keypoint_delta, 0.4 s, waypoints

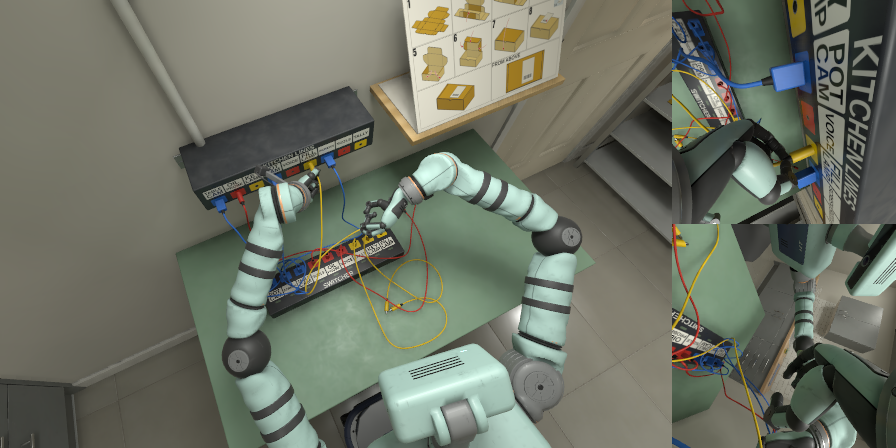R 36 687 376, -84 49 22, -25 1 -97, 13, tips 14 21 90, 15 57 92, 5 37 62. L -61 658 486, 49 8 87, 8 -100 5, 0, tips 14 -33 89, 16 -44 91, 5 -38 52. Base. Camera 1806, -3 88 47, 100 3 0

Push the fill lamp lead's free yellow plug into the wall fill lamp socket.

R525530502494452533494474537t500500500i500501500m500500500 L498500500502488500500512499t500512502i498486501m500502509 B500500500
